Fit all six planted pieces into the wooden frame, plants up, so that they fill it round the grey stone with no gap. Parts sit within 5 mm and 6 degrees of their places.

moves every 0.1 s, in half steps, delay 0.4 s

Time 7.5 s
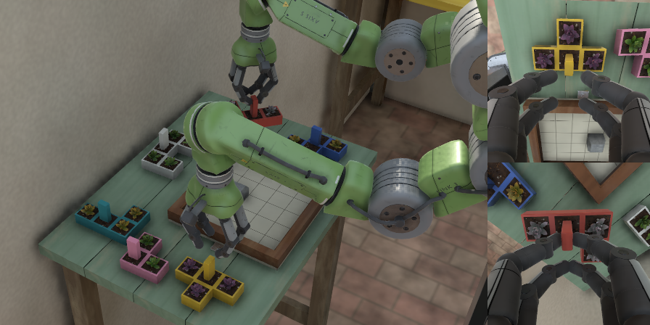C540 R511716558498600501409499458000t518493645i518503644m482505645r482495645e584672537 L492721457500600500414500551025t518521647i518479647m482479647r482521647e565678440

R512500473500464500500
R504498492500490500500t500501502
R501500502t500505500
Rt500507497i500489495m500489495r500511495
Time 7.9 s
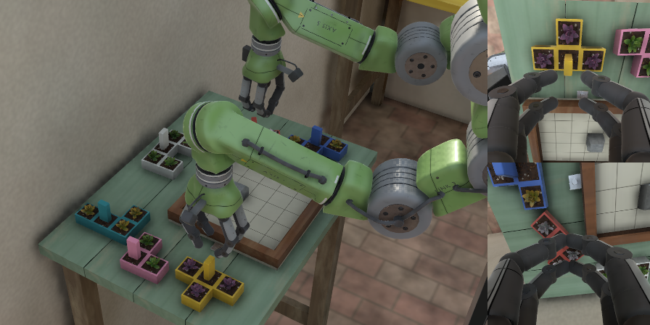C540 R516716546498600501449500414000t518492645i518503644m482505646r482495646e592671533 L492721457500600500414500551025t518521647i518479647m482479647r482521647e565678440

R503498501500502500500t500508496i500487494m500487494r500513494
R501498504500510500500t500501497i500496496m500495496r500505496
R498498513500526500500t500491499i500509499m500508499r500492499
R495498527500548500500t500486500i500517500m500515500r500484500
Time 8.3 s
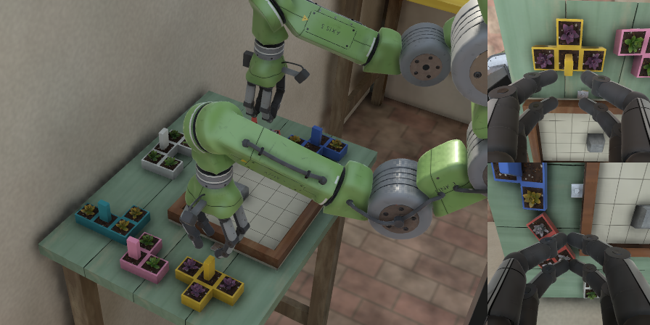C540 R516716545498600501453500412000t518493647i518506647m482506647r482494647e592671533 L492722457500600500414500551025t518521647i518479647m482479647r482521647e565678440

R490498537500568500500m500515501
R489500546497582499500t500493501m500510501r500490501
R487502549497586499500
R489514546497582499500
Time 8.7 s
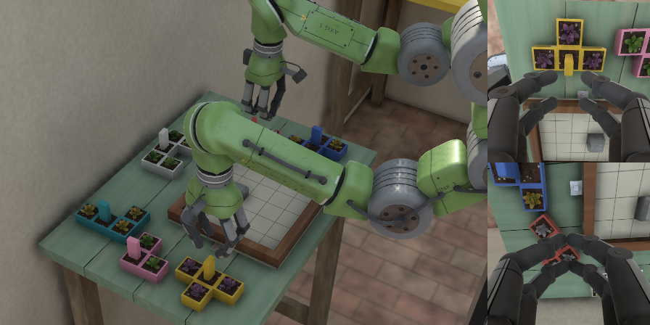C540 R515716548498600501438500422008t518486646i518510646m482511646r482489646e590671533 L492721457500600500414500551025t518521647i518479647m482479647r482521647e565678440

R492524539500570500500
R497524527500550500500
R499518515500530500500
R500510506
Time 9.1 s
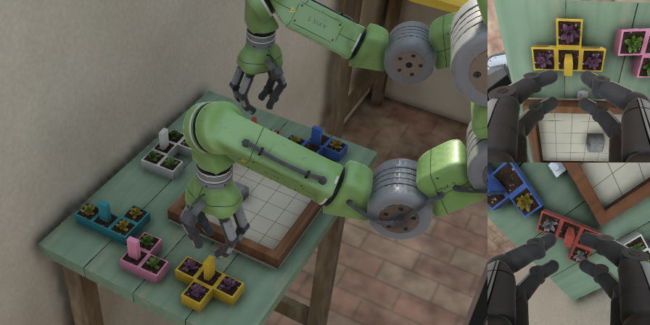C540 R512717557500600500405500470026t518479647i518521647m482521647r482479647e585673537 L492722457500600500414500551025t518521647i518479647m482479647r482521647e565678440

R501502502501504502500
hold
hold
R504510499t500505500i500496500m500496500r500504500
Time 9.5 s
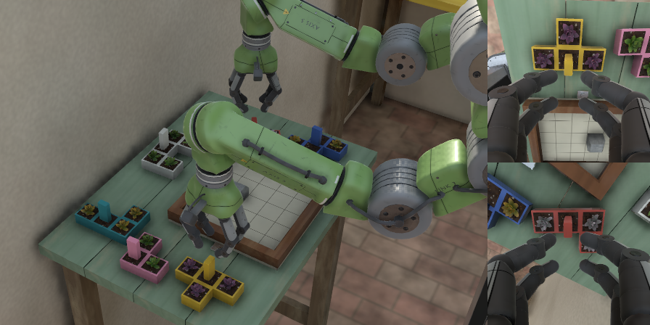C540 R511722562501600500400501495026t518479647i518521647m482521647r482479647e583675539 L492721457500600500414500551025t518521647i518479647m482479647r482521647e565678440

R504524499t500506500i500495500m500495500r500505500
R504536501t500506500m500495500r500505500
R504540499t500506500i500495500m500495500r500505500
R504534499t500506500i500495500m500495500r500505500
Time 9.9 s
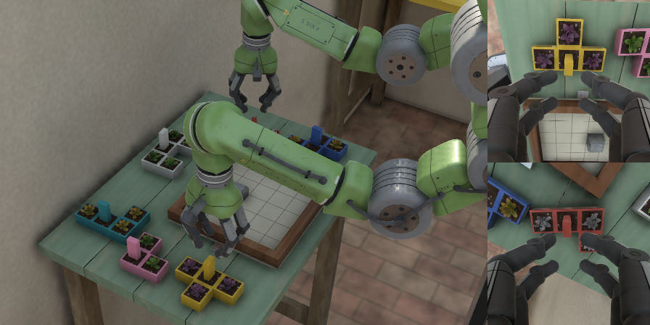C540 R511722561500600500400500496025t518480647i518521647m482520647r482480647e584675539 L492721457500600500414500551025t518521647i518479647m482479647r482521647e565678440

R504524499t500506500i500495500m500495500r500505500
R502510499t500501500i500495500m500495500r500505500
Ri500499500m500495500r500505500
R502500499i500500499m500495500r500505500
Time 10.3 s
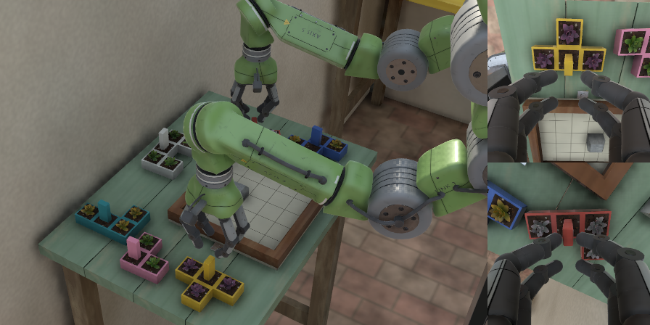C540 R512730561500600500400500496011t518487647i518515647m482514647r482486647e585678538 L492721457500600500414500551025t518521647i518479647m482479647r482521647e565678440

Rm500495500r500505500
Rt500504498i500494498m500496498r500504498
R503500501502500499500t500511496i500484495m500488494r500512494
Rt500516492i500476489m500480488r500520488
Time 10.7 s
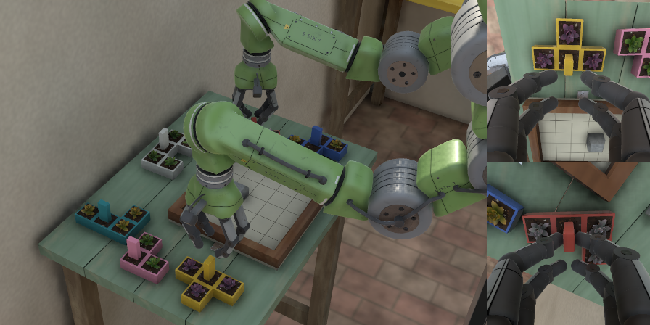C540 R512732561500600500400500496010t518488647i518514647m482509647r482491647e585679538 L492721457500600500414500551025t518521647i518479647m482479647r482521647e565678440

R502498499t500518491i500474487m500478487r500522487
R502496499
R502482499
R501464497500496500500
R505440490500484500500
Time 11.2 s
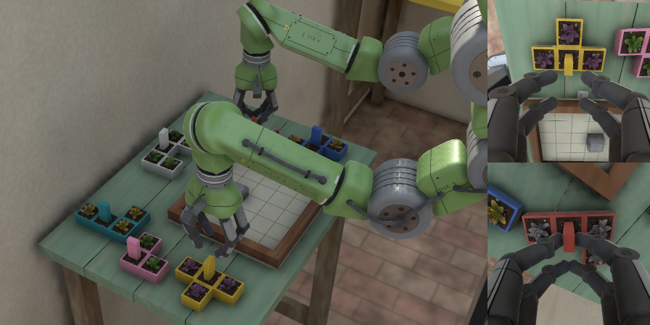C540 R512732562500600501400500496006t518489646i518512646m482505645r482495645e585679538 L492721457500600500414500551025t518521647i518479647m482479647r482521647e565678440

R509426478500468500500
R515438463500446500500
R519464451500428500500e519476483 Le498502501
R521484444500416500500
